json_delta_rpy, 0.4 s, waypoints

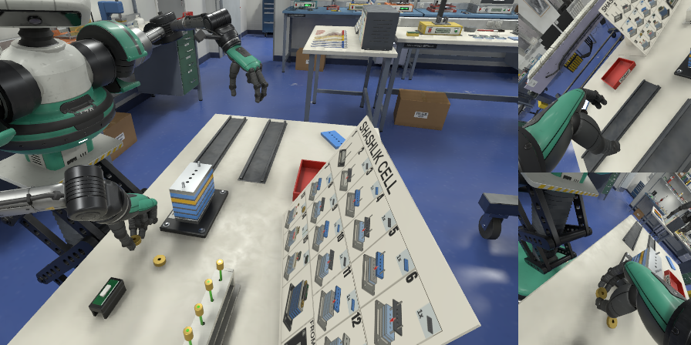R 373 -180 38, 0 0 -100, -31 95 0, 17, tips 15 31 124, 24 64 125, 6 63 125, -10 43 56, -22 42 51. L 413 322 183, 1 -1 -100, -98 20 -1, 77, tips 15 -1 124, 24 -93 126, 6 -93 125, -10 -40 66, -21 -39 60. Base. Camera 777 -516 496, -30 78 -54, 93 36 0

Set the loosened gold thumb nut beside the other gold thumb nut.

{"right": {"position": {"x": 0.6, "y": -1.3, "z": -22.2}, "rotation": {"roll": 0.0, "pitch": 0.0, "yaw": -0.1}, "grip": 0.02, "thumb": {"thumb_x": 0.8, "thumb_y": 7.5, "thumb_z": -2.0}, "index": {"index_x": -0.6, "index_y": -3.5, "index_z": -0.8}, "middle": {"middle_x": 0.0, "middle_y": -4.2, "middle_z": -1.4}, "ring": {"ring_x": -0.1, "ring_y": 0.2, "ring_z": -0.1}, "little": {"little_x": 0.3, "little_y": 0.0, "little_z": -0.1}}, "left": {"position": {"x": 0.2, "y": 0.3, "z": -0.2}, "thumb": {"thumb_x": 0.1, "thumb_y": 0.1, "thumb_z": 0.0}, "middle": {"middle_x": 0.0, "middle_y": 0.2, "middle_z": 0.0}, "ring": {"ring_x": 0.0, "ring_y": 0.1, "ring_z": 0.0}, "little": {"little_x": 0.2, "little_y": 0.0, "little_z": 0.1}}}
